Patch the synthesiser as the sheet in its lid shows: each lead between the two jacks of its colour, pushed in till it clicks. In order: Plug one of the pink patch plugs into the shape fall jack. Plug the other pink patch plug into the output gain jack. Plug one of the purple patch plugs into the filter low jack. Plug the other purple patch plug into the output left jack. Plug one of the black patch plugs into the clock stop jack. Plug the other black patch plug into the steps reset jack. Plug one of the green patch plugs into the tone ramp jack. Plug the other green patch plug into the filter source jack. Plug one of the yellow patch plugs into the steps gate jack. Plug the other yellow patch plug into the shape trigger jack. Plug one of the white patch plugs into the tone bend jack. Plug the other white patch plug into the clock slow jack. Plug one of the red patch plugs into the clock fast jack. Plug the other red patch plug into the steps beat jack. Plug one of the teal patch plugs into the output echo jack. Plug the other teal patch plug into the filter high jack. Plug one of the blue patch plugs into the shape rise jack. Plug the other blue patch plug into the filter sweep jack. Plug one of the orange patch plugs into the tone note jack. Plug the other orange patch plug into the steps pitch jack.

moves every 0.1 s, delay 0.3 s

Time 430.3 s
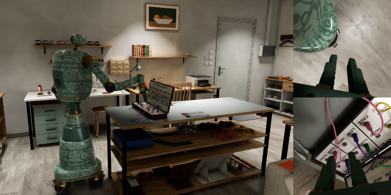C512 R503617764522597495529499596023e428580738 L288720860488598484420500560020e264606841

R498501474507527510500
R498503477507527508500
R497505479507526506500
R495507481508527505500
R494509483508527504500
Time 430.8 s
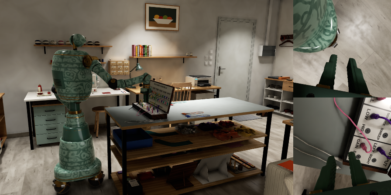C512 R503617748498600503571499570023e433573736 L288720860488598484420500560020e264606841

R495510485508527503500
R495511486508527502500
R496511487509527501500
R496510488509527501500
R497510489509527500500
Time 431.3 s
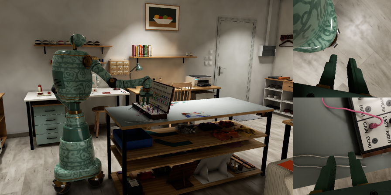C512 R501622739495598521597499525023e431574733 L288720860488598484420500560020e264606841

R498510490510527498500e484515499
R498510490510526497500e481518501
R499510490509526496500
R500510490509526495500
R500510491509527494500
